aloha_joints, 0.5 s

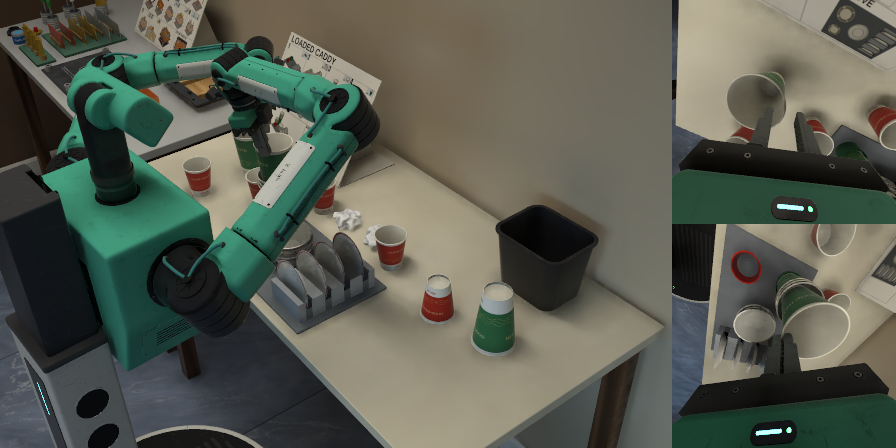R joints 119 -3 -93 92 -72 93 -26, 461 135 256, 18 -14 -97, 86 50 9, 2. L joints 100 55 -93 94 92 -100 49, 610 378 160, -2 11 -99, 18 -98 -12, 30. Torso joints 533. Camera -394 -1207 1191, 50 64 -59, 77 -64 -5
[1.751, 0.965, -1.624, 1.641, 1.601, -1.746, 0.849, 0.27, 2.076, -0.057, -1.627, 1.603, -1.249, 1.630, -0.459, 0.01, 0.533]

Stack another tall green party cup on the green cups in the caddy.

[1.719, 0.975, -1.637, 1.654, 1.580, -1.707, 0.852, 0.27, 2.016, -0.068, -1.702, 1.661, -1.312, 1.542, -0.408, 0.00, 0.534]
